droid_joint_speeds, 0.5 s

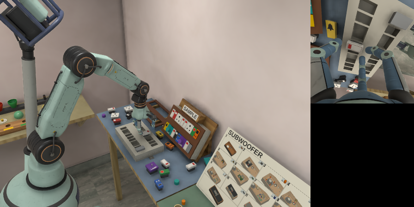R joints -17 16 108 -5 47 -157, 419 126 880, 0 -1 -100, -100 6 0, 48, tips 0 -62 146, 15 9 147, -16 9 147. Torso joints 178. Base. Camera 60 -991 1735, 31 80 -51, 93 -38 -2

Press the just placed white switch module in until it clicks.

[0.05, 0.10, -0.15, 0.03, 0.06, 1.59, 0.66, 0.000, 0.000, 0.000, 0.000, 0.000, 0.000, 0.000, 0.000, 0.000, 0.000, 0.000, 0.000, 0.000]
